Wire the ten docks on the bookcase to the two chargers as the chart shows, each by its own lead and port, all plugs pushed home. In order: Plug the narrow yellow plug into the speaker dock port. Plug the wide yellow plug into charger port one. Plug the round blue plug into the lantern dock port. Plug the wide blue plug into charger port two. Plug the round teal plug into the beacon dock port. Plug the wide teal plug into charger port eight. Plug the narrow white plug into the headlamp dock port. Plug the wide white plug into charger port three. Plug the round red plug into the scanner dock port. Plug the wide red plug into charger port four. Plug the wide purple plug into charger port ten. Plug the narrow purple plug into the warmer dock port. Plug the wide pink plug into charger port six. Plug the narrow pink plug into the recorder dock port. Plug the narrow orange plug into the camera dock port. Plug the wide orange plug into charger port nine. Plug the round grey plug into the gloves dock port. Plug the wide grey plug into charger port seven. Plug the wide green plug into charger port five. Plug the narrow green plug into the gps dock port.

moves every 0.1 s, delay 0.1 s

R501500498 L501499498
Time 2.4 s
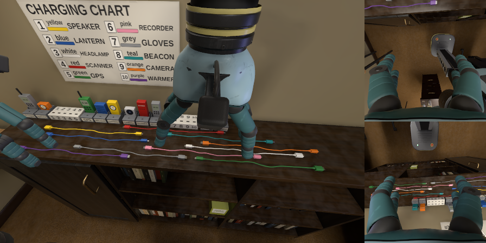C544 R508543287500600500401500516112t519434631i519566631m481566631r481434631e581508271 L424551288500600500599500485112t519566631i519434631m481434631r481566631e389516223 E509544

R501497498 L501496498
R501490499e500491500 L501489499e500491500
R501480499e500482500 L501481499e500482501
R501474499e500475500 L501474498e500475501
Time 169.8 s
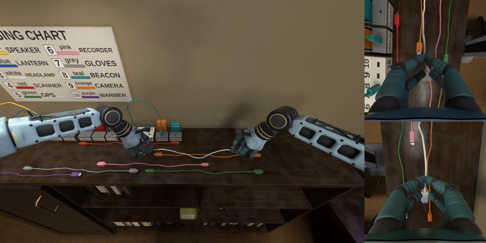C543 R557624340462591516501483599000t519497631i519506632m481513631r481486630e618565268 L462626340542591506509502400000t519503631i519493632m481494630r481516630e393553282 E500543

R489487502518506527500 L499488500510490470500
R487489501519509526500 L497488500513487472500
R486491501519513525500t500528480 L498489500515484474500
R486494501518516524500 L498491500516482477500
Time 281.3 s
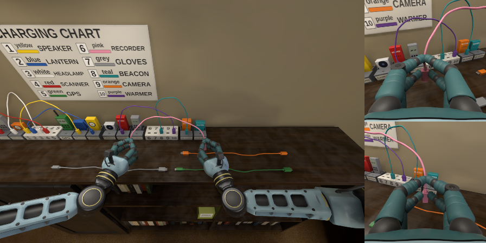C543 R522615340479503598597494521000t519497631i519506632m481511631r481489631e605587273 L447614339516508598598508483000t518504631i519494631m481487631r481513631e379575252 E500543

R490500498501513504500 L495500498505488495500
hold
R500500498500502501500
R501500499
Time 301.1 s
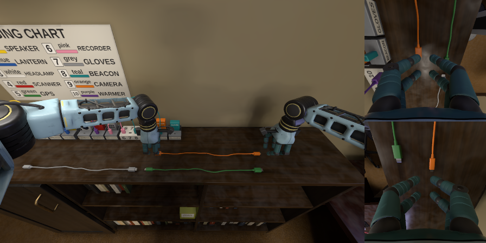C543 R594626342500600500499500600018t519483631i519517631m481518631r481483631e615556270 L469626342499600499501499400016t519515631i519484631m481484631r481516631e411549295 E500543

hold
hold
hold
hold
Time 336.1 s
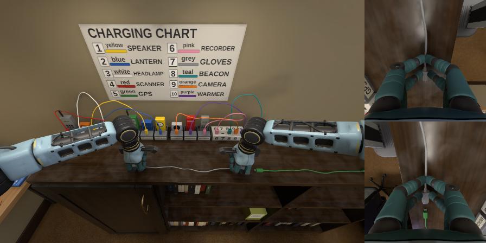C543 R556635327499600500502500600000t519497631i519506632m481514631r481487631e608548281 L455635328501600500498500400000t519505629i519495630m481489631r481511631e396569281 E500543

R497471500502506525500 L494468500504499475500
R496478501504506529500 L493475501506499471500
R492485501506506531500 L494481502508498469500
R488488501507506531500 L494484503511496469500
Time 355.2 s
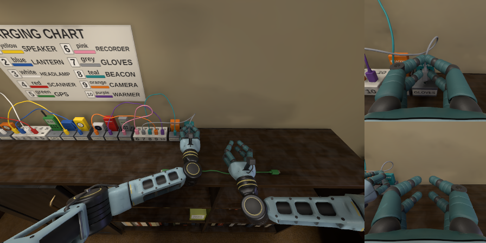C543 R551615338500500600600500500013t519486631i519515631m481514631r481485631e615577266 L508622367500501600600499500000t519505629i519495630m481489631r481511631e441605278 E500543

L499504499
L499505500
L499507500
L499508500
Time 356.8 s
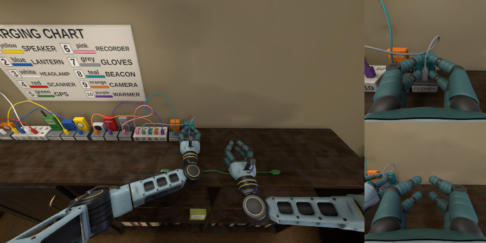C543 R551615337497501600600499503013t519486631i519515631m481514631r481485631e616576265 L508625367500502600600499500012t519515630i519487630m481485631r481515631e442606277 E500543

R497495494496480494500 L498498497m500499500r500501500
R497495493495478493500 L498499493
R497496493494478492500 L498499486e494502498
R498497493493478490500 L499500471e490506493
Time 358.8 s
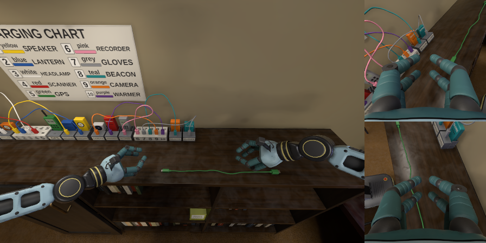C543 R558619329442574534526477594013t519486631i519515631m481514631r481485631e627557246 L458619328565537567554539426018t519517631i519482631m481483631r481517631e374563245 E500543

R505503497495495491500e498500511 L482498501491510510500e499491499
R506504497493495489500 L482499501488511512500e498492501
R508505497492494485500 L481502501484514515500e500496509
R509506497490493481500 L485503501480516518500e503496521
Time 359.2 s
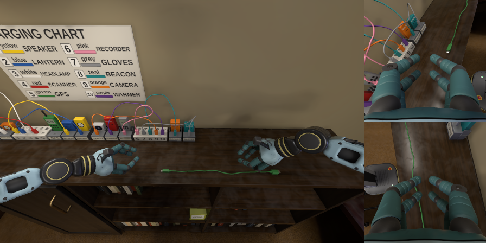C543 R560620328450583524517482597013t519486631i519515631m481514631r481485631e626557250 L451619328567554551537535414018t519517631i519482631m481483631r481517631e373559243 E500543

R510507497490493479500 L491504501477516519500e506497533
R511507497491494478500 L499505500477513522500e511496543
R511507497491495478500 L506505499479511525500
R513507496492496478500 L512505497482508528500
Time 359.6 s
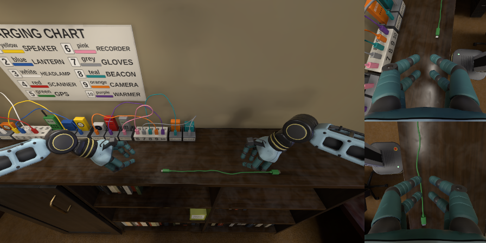C543 R565623326472596510505491599013t519486631i519515631m481514631r481485631e624556258 L449621327558579520513515402018t519517631i519482631m481483631r481517631e376557252 E500543

R518507496492497478500 L516506497485506531500
R528506496494497482500 L519506496490505533500
R539504497497498488500 L522506496494504534500
R542502498499499494500 L527505496498503529500
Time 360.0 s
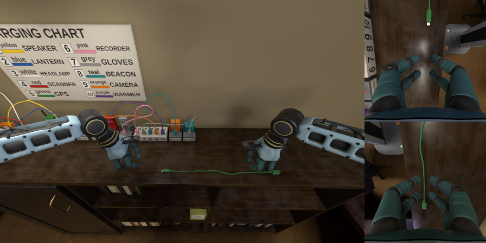C543 R573626325496600501499499600013t519486631i519515631m481514631r481485631e621555265 L453624326524597501503500400018t519517631i519482631m481483631r481517631e384554271 E500543

R539500498 L532504496500502521500e542491542
R526500498 L527502496500501512500
R512499498 L515501497
hold
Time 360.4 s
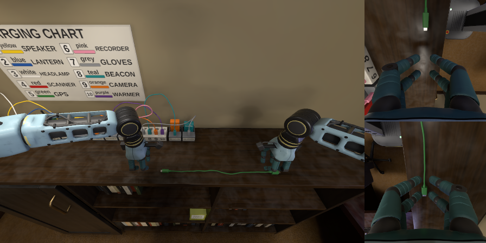C543 R585626325499600500499500600013t519486631i519515631m481514631r481485631e622555260 L461626325499600499500499400018t519517631i519482631m481483631r481517631e397551286 E500543

hold
R498499499
hold
B499495500
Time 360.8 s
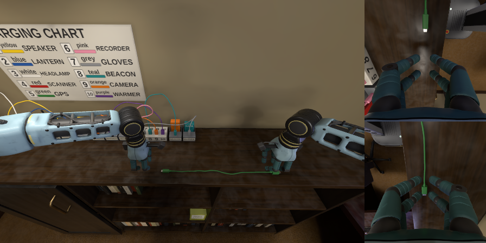C543 R586626325500600500499500600013t519486631i519515631m481514631r481485631e623555259 L462626325499600499500499400018t519517631i519482631m481483631r481517631e400551287 E500543

B498483499
B497471498
B496466497
B496469497
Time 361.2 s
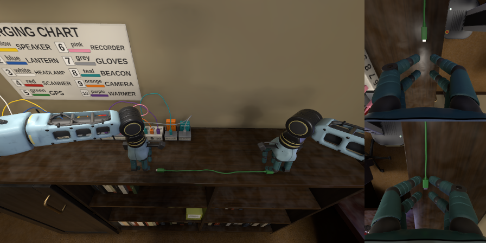C543 R587626325500600500499500600013t519486631i519515631m481514631r481485631e623555259 L463626325500600499500499400018t519517631i519482631m481483631r481517631e399551287 E500543

B497481498
hold
hold
hold
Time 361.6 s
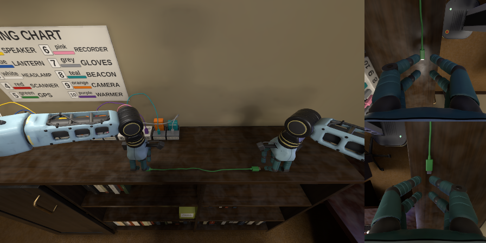C543 R584626325499600500499500600013t519486631i519515631m481514631r481485631e620555260 L460625325499600499500499400018t519517631i519482631m481483631r481517631e396551287 E500543

hold
hold
hold
hold
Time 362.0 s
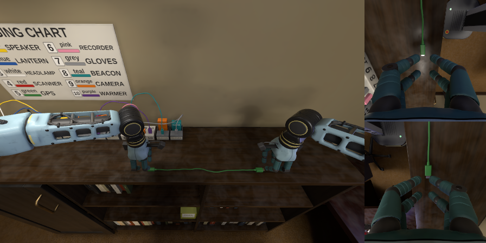C543 R586626325500600500499500600013t519486631i519515631m481514631r481485631e623555259 L463626325499600499500499400018t519517631i519482631m481483631r481517631e400551287 E500543

hold
hold
R488504501t500495500i500504500m500505500r500495500 L505507501
R481511502 L516513502
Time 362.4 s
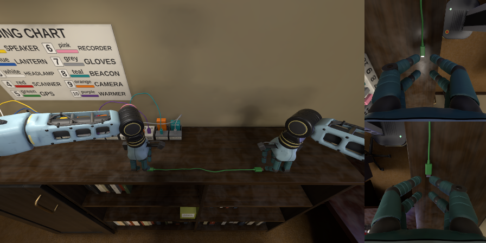C543 R586626325500600500499500600013t519485631i519515631m481514631r481485631e623555259 L463626325499600499500499400018t519517631i519482631m481483631r481517631e399551287 E500543

R472518504500500499500i500504500 L525521503
R468522506 L526526504501500499500
R474522504 L518525503
R485519502m500501500 L509520500
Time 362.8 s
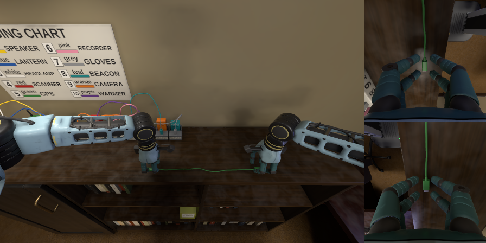C543 R576633327501600500499500600022t519481631i519519631m481519631r481481631e619557266 L471634327499600499500499400018t519517631i519482631m481483631r481517631e406555292 E500543

R494514499 L502514498
R498510497 L500510497
hold
R500502499
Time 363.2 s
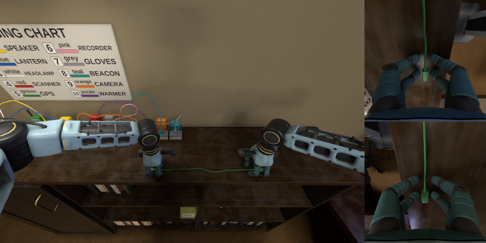C543 R574638327501600500499500600022t519481631i519519631m481520631r481481631e618559269 L472639327500600500500500400018t519516631i519482631m481483631r481517631e409558293 E500543

Lt500501500
hold
Lt500502500
Rt500504500i500496500m500495500r500505500 Lt500496500i500504500m500504500r500496500
hold
Rt500504500i500496500m500495500r500505500 Li500504500m500504500
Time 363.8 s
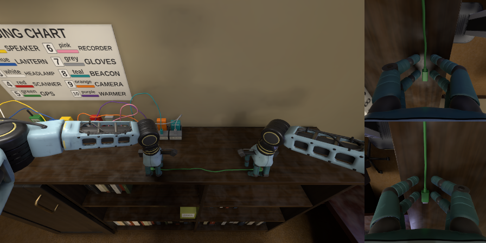C543 R574639328501600500499500600021t519481631i519519631m481519631r481481631e617559270 L472639327500600500500500400017t519516631i519483631m481483631r481517631e409558294 E500543

Rt500504500i500496500m500495500r500505500 Lt500496500i500504500m500504500r500496500
Rt500504500i500496500m500495500r500501500 Lt500496500i500504500m500504500r500496500
Rt500504501i500496501m500499500 Lt500496500i500504500m500505500
Rt500504500i500496500m500500499 Lt500496500i500504500m500499500r500501500
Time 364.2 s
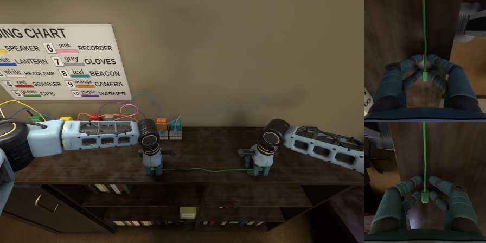C543 R574638328501600500499500600011t519487631i519514631m481515632r481484632e617559270 L472639327500600500500500400007t519511631i519488631m481486631r481513631e409558294 E500543

Rt500505500i500495500 Lt500496500i500504500m500499500r500501500
Rt500505500i500494500 Lt500496500i500504500
Rt500505500 Lt500496500i500505500
Rt500505500i500495500 Lt500495500
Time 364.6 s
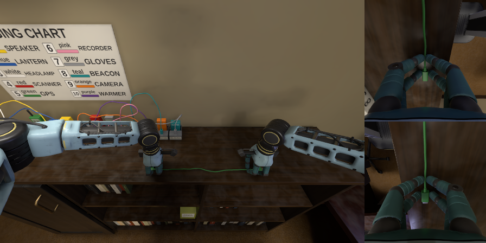C543 R574638328501600500499500600001t519492631i519509631m481516631r481484631e617559270 L472639327500600500500500400000t519507631i519491631m481486631r481514631e409558294 E500543

Rt500506500i500494500 Lt500495500i500506500
Rt500507499i500493499 Lt500494499i500507499
Rt500505499i500492499 Li500508499
Rt500514493i500480490m500484494r500517493 Lt500492496i500511495m500508497r500493497
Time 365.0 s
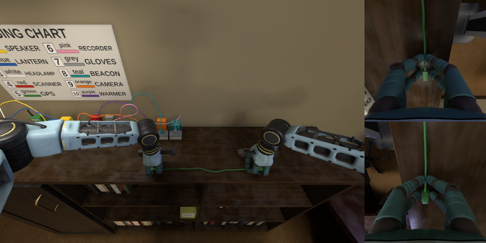C543 R574638328500600500499500600000t519494633i519508633m481516631r481484631e618559270 L472639327500600500500500400000t519505633i519491633m481485631r481514631e408558294 E500543

Rt500524485i500466477m500469483r500532482 Lt500481489i500527484m500524488r500476488
Rt500532477i500457463m500459471r500541471 Lt500472482i500539471m500536477r500464477
Ri500458464m500460472 Lt500470479i500542465m500539472r500461472
Rt500529479i500459465r500539472 Lt500471479i500541466r500462473
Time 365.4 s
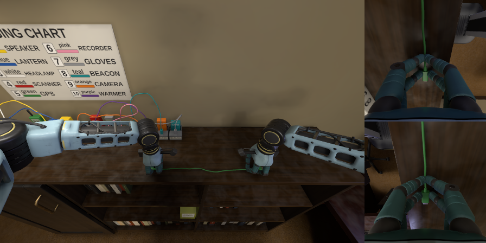C543 R574638328500600500499500600000t519496632i519506632m481514631r481487630e617559269 L472639327501600500500500400000t519504632i519493632m481488630r481511630e408558293 E500543

Ri500459466
Rt500528480
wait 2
R498492498 L500493498
R495483498 L498484498
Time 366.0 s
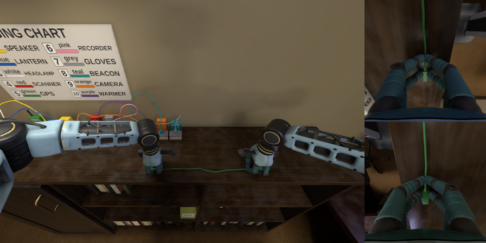C543 R574638327500600500499500600000t519497631i519506632m481514631r481487630e618559269 L472639327500600500501500400000t519503631i519493632m481489630r481511630e408558293 E500543

R482472499 L486471499e488485494
R466468499499500500500 L471466499
R449469499500501503500e484491524 L454467499500497495500
R443474499500502507500e484492523 L446473500500495488500
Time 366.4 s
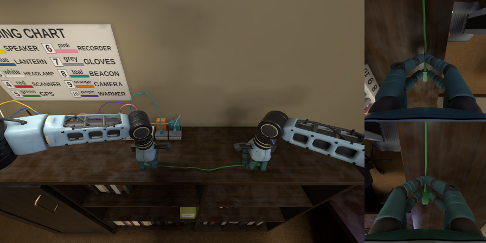C543 R565629327500600500499500600000t519496631i519506632m481514631r481487630e616557271 L466629327500600500500500400000t519503631i519494632m481489630r481511630e403554291 E500543

R457480500502504516500 L452480500501492480500
R477485501504506524500 L465486501502490475500e458505451
R494489501506507530500 L478489501505489472500e466506452
R502491501508508531500 L486490502508489472500
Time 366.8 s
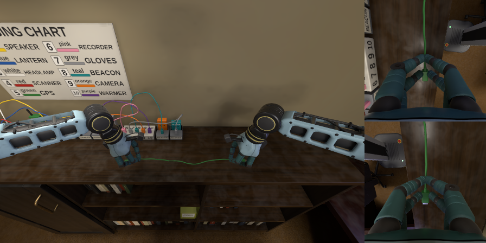C543 R552621328480598504505497600000t519497631i519506632m481514631r481487630e616555273 L452622327526596504511501401000t519503631i519494632m481489630r481511630e387553274 E500543

R505492502510510530500 L488491502511488473500
R505492503512513529500 L487492503513486474500t500472480
R506493504514515527500 L487493503515485475500
R508493504515517525500 L490494503517483477500
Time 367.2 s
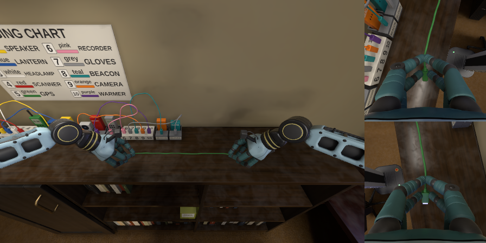C543 R551618330447582520520490597000t519497631i519506632m481514631r481487630e623558259 L448618329555581523528508404000t519503631i519494632m481489630r481511630e377556257 E500543

R510494504515520522500 L495494503518482479500
R511495503515522521500 L501494503518481480500
R510496503515523519500 L507496503518480481500
R509497504515524518500 L513497504517479481500
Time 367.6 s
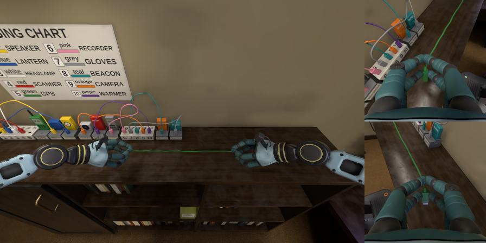C543 R553616332435559548547482586000t519497631i519506632m481513631r481487630e627558246 L447616332564556552552518417000t519502631i519493632m481489630r481511630e374557244 E500543

R507498505515525517500 L518498505517479481500
R504498505515525517500 L525498505517479481500r500463473
R502499505514526517500t500523485i500465474m500467480r500533480 L531499505517479481500m500537473
R498499505514526517500t500517490i500473482m500474487r500525487 L536500505516478481500t499473481i500540467e518536544
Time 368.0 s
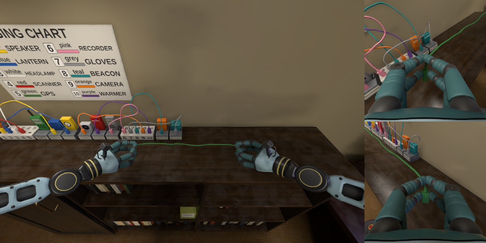C543 R555614335444535575574482564000t519497631i519506632m481514631r481487630e628558241 L454614335557527578576518438000t519502631i519493632m481489630r481511630e374560245 E500543

R495501505514526516500t500524483i500463470m500464476r500536476 L541501505514476483500t500478485i500534475m500532480r500469480
R491502505513527514500t500527480i500460466m500461472r500539472 L544502505511473485500t500484490i500526483m500524487r500476487
R486502505512528513500 L546502505508471487500t500491494i500517490m500515493r500485493
R483502505510529511500t500527481e473540549 L545502503504470489500t500498498i500507496m500506498r500494498
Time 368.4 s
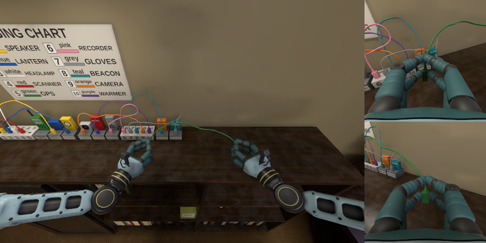C543 R553613338467511594593491534000t519497630i519506632m481514631r481487631e626565249 L467614338533503594594509467000t519503631i519493632m481489630r481511630e383574262 E500543

R484503504507526509500i500459465 L539501501501474492500t500499499i500504498m500503499r500497499
R486503502505521506500 L531501500499479495500t500499499i500503498m500504499
R491501500503514503500 L519500498499487497500
R495500498
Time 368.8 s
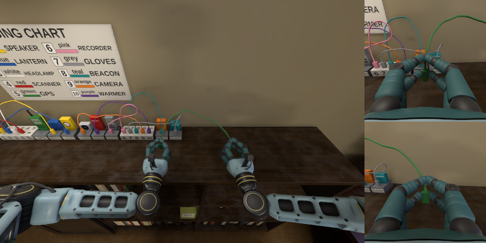C543 R548614340495501600600500505000t519498630i519506632m481514631r481487631e616577263 L479615339503500600600501497000t519505631i519492631m481487631r481513631e403592275 E500543

hold
hold
hold
Lm500505498
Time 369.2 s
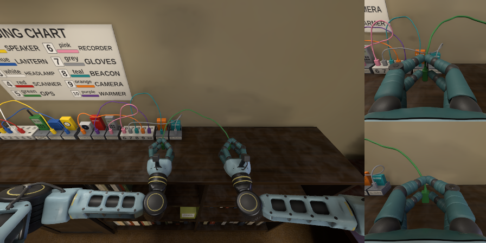C543 R547614340499500600600500501000t519498630i519506632m481514631r481487631e614580266 L480615339500500600600500500000t519505630i519492631m481487631r481513631e407595277 E500543

hold
L500499500
R500500499
L500500499
L500500499
R500499499 Li500503498
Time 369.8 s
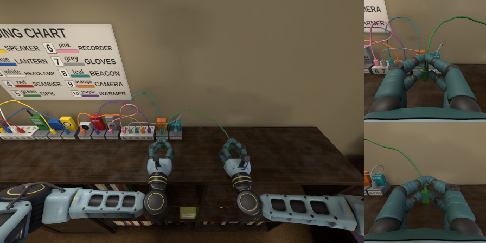C543 R547614340499500600600500501000t519498630i519506632m481514631r481487631e614580266 L480615340500500600600500500000t519505630i519492631m481487631r481513631e407595277 E500543

Lt500499499
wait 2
B500501500
Lt500498499 B500505500
B500511500
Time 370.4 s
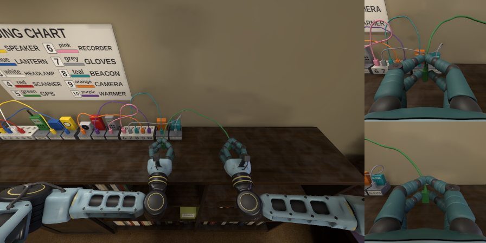C543 R547614340499500600600500501000t519498630i519506632m481514631r481487631e614580266 L480615340500500600600500500000t519505630i519492630m481487631r481513631e407595277 E500543

B500518500
B500524500
B500529500
B500534500
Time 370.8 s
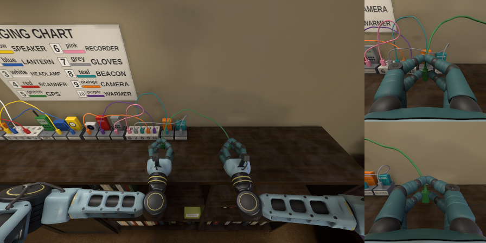C543 R547614340499500600600500501000t519498630i519506632m481514631r481487631e615580266 L480615340500500600600500500000t519505630i519492630m481487631r481513631e408595276 E500543

B500540500
B500545499
B500549499
B500553500
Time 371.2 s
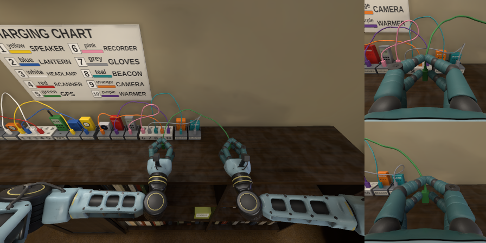C543 R547614340499500600600500501000t519498630i519506632m481514631r481487631e616580266 L480615340500500600600500500000t519505630i519492630m481487631r481513631e409595276 E500543

B500557500
B500560500
B500563500
B500566500
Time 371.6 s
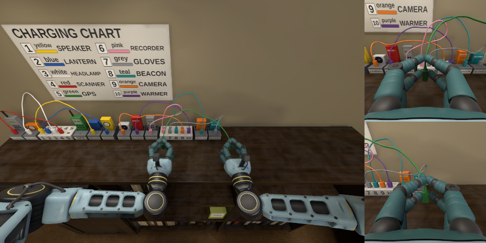C543 R547614340499500600600500501000t519498630i519506632m481514631r481487631e617580266 L480615340500500600600500500000t519505630i519492630m481487631r481513631e410595277 E500543

Li500504499 B500568500
B500569500
B500570500
B500570500
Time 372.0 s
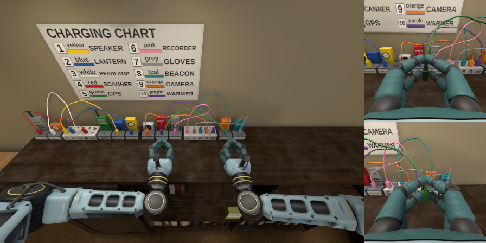C543 R548614340499500600600500501000t519498630i519506632m481514631r481487631e618580266 L480615340500500600600500500000t519505630i519492631m481487631r481513631e411595277 E500543

B500570500
B500570500
B500569500
B500567500
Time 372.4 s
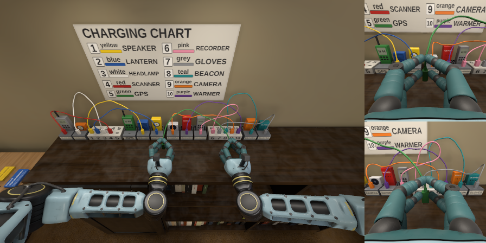C543 R548614340499500600600500501000t519498630i519506632m481514631r481487631e618580266 L480615340500500600600500500000t519505630i519492631m481487631r481513631e411595277 E500543

B500564500
B500562499
B500559499
B500555500
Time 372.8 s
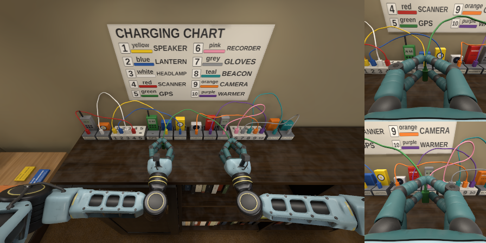C543 R548614340499500600600500501000t519498630i519506632m481514631r481487631e618580266 L481615340500500600600500500000t519505630i519492631m481487631r481513631e411595277 E500543

B500551500
B500547500
B500543500
B500538500
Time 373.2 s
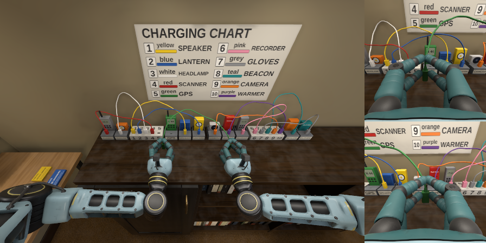C543 R548614340499500600600500501000t519498630i519506632m481514631r481487631e617580266 L481615340500500600600500500000t519505630i519492631m481487631r481513631e410595277 E500543

B500532500
B500526500
B500521500
B500515500
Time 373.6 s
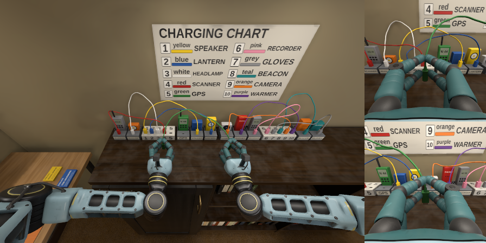C543 R548614340499500600600500501000t519498630i519506632m481514631r481487631e616580266 L481615340500500600600500500000t519505630i519492631m481487631r481513631e409595277 E500543

B500509500
hold
Li500503498
hold
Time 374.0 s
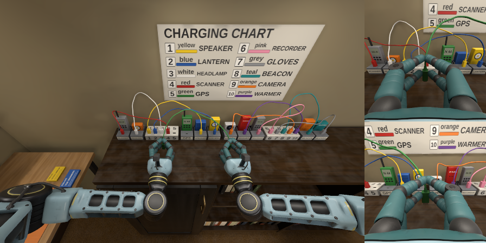C543 R548614340499500600600500501000t519498630i519506632m481514631r481487631e615580266 L481615340500500600600500500000t519505630i519492631m481487631r481513631e408595277 E500543

hold
hold
hold
hold
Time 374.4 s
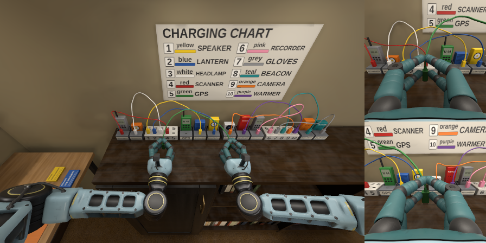C543 R548614340499500600600500501000t519498630i519506632m481514631r481487631e614580266 L480615340500500600600500500000t519505630i519492630m481487631r481513631e407595277 E500543

hold
hold
hold
hold
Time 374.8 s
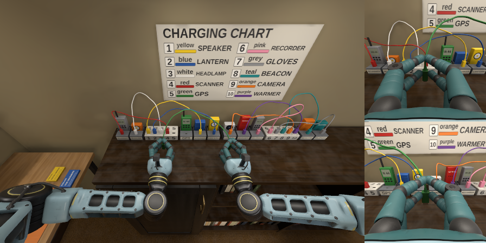C543 R548614340499500600600500501000t519498630i519506632m481514631r481487631e614580266 L480615340500500600600500500000t519505630i519492630m481487631r481513631e407595277 E500543

hold
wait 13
R502501499 L512502504
R504502500 L525504510501499500500
L542507517502499499500
